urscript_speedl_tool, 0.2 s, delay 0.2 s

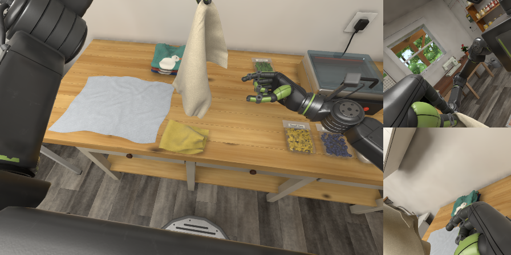R 154 344 354, -99 10 -2, -3 -1 100, 36, tips 15 12 124, 15 82 125, 6 44 74, -10 40 66, -22 39 59. L 20 142 382, 36 86 -36, -61 51 60, 0, tips 16 -42 126, 16 -56 127, 7 -45 63, -10 -43 56, -22 -41 51. Base. Head 8 56. Camera 1427, 0 83 55, 100 0 0

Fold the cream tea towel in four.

speedl(in_tool([0.094, 0.025, 0.013, -0.28, 0.13, 0.03]), a=5) # right
rq_move(160) # right
set_thumb([0.000, 0.000, 0.000]) # right
set_index([0.000, 0.000, 0.000]) # right
set_middle([0.000, 0.000, 0.000]) # right
set_ring([0.000, 0.000, 0.000]) # right
set_little([0.000, 0.000, 0.000]) # right
speedl(in_tool([0.000, 0.000, 0.000, 0.00, 0.00, 0.00]), a=5) # left
rq_move(255) # left
set_thumb([0.000, 0.000, 0.000]) # left
set_index([0.000, 0.000, 0.000]) # left
set_middle([0.000, 0.000, 0.000]) # left
set_ring([0.000, 0.000, 0.000]) # left
set_little([0.000, 0.000, 0.000]) # left
set_base([0.000, 0.000, 0.00])
set_head([0.00, 0.00])
